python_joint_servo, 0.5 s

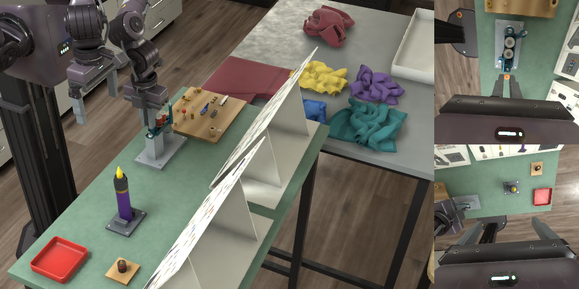R joints 164 36 -145 100 -85 51 128, 442 -289 328, 0 0 -100, 0 -100 0, 110. L joints 122 -7 -112 85 -66 34 -87, 440 -95 146, 0 0 -100, 100 1 0, 12. Torso joints 750. Base. Camera 1134 -1083 1047, -34 69 -63, 90 44 0
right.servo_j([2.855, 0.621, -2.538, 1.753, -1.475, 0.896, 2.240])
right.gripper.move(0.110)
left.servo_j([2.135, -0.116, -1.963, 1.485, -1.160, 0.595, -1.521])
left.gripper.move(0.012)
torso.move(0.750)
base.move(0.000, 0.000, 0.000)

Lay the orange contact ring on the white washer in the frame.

right.servo_j([2.855, 0.622, -2.539, 1.753, -1.475, 0.896, 2.240])
left.servo_j([2.127, -0.116, -1.965, 1.488, -1.155, 0.586, -1.518])
left.gripper.move(0.008)
